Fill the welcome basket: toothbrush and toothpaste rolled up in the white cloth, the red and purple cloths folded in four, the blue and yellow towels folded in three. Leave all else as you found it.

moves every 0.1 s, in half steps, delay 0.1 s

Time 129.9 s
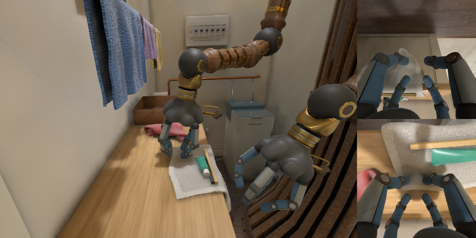C521 R496579383480598500430486430049t500466679i534500679m500534679r465500679e591496447 L548589343452588501561534429054t500537678i537500677m500464677r464500677e676484349

Rt500496501i503501500 L504486503
hold
hold
hold
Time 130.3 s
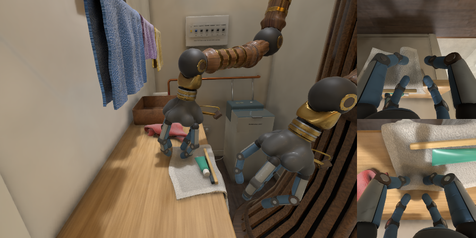C521 R496579383480598500430486430049t500465679i535500679m500534679r465500679e591496447 L548588343453588501562534429059t500539679i539500679m500461679r461500679e676484349

L502498500
hold
Rt500497501
Ri502500501
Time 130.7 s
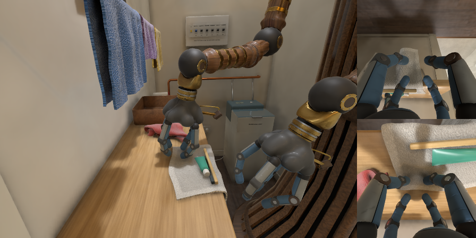C521 R496579383480598500430486430050t500465679i535500679m500534679r465500679e591496447 L548588343453588501562534429059t500539679i539500679m500461679r461500679e676484349

hold
hold
hold
hold
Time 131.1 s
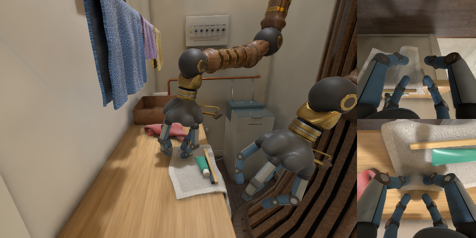C521 R496579383480598500430486430049t500465679i535500679m500534679r465500679e591496447 L548588343453588501562534429059t500539679i539500679m500461679r461500679e676484349

hold
Ri501500501
hold
hold
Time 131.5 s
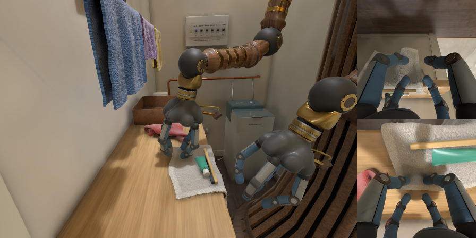C521 R496579383480598500430486430050t500465679i535500679m500534679r465500679e591496447 L548588343453588501562534429059t500539679i539500679m500461679r461500679e676484349

hold
hold
hold
hold
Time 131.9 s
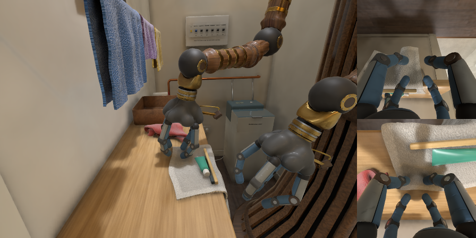C521 R496579383480598500430486430050t500465679i535500679m500534679r465500679e591496447 L548588343453588501562534429059t500539679i539500679m500461679r461500679e676484349

hold
hold
hold
hold
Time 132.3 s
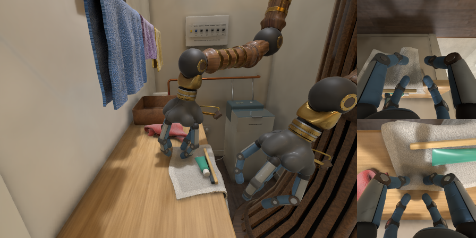C521 R496579383480598500430486430050t500465679i535500679m500534679r465500679e591496447 L548588343453588501562534429059t500539679i539500679m500461679r461500679e676484349

hold
hold
hold
hold
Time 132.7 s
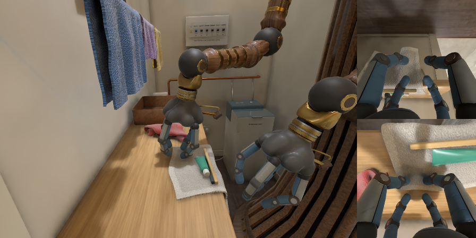C521 R496579383480598500430486430050t500465679i535500679m500534679r465500679e591496447 L548588343453588501562534429059t500539679i539500679m500461679r461500679e676484349

hold
hold
hold
hold
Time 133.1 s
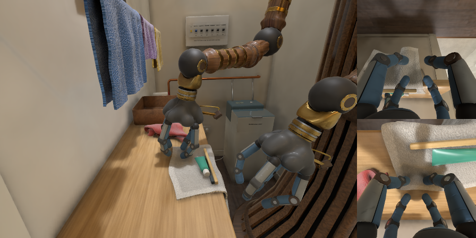C521 R496579383480598500430486430050t500465679i535500679m500534679r465500679e591496447 L548588343453588501562534429059t500539679i539500679m500461679r461500679e676484349

hold
hold
hold
hold
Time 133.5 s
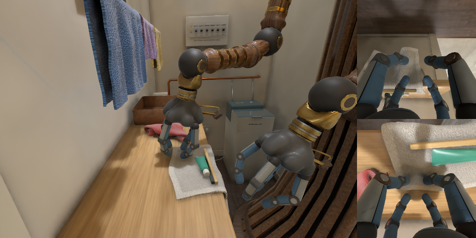C521 R496579383480598500430486430050t500465679i535500679m500534679r465500679e591496447 L548588343453588501562534429059t500539679i539500679m500461679r461500679e676484349

Rt500497502
hold
hold
hold
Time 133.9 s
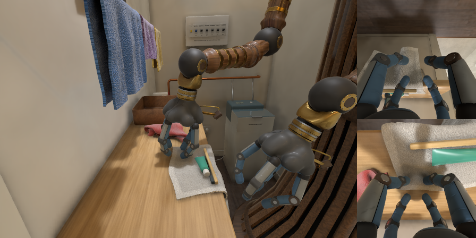C521 R496579383480598500430486430049t500465679i535500679m500534679r465500679e591496447 L548588343453588501562534429059t500539679i539500679m500461679r461500679e676484349

hold
hold
hold
Rt500497501
L500494502
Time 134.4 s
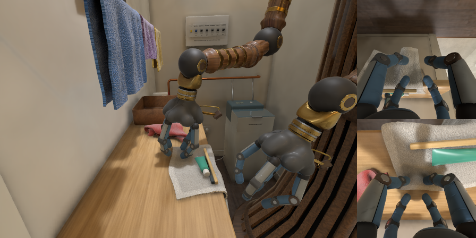C521 R496579383480598500430486430049t500465679i535500679m500534679r465500679e591496447 L548588343453588501562534429059t500539679i539500679m500461679r461500679e676484349

L497482504498500498500
L493472503499500496500t500499500i499500500m500501500r501500500
L487462504499500496500
Ri501499500 L483456503499500496500
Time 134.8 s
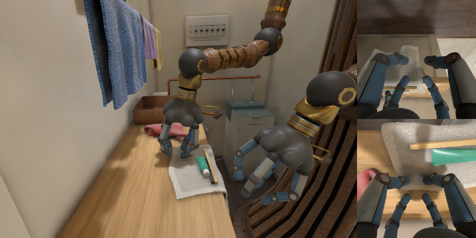C521 R496579383480598500430486430049t500465679i535500679m500534679r465500679e591496447 L547583343454589501562532429059t500539679i539500679m500461679r461500679e676484350

L479454504499500494500m500501500r501500500
Rt500496500 L474456505499500494500t500499500i499500500m500501500r501500500
L471458504499500494500m500501500r501500500
L471466504499500494500t500498500r501500500
